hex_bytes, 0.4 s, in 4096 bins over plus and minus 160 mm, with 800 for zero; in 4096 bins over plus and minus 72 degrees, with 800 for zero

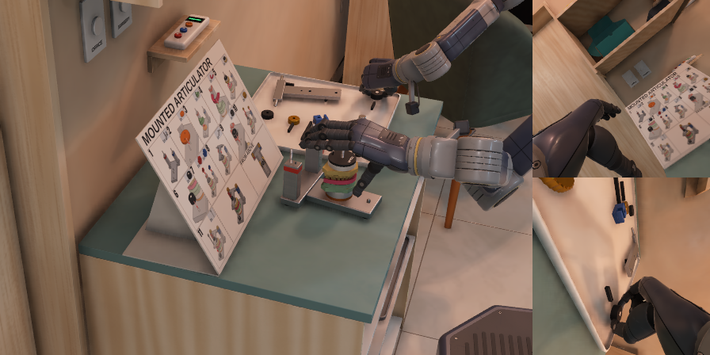R 304 1034 1925, 12 73 67, -98 0 18, 13, tips 15 28 124, 16 67 125, 6 44 68, -10 40 60, -21 40 54. L 135 776 1202, -62 74 27, 68 68 -29, 96, tips 15 12 123, 21 -106 124, 4 -106 125, -13 -107 122, -28 -104 102. Base. Camera 1054, 2 56 83, 100 -3 0

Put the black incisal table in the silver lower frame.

7937F65607A8840773FFF8008008008008008008018077CC8028107DC7F68107E3800800800800800800000800800800800800800800800800800800800800800800800800800
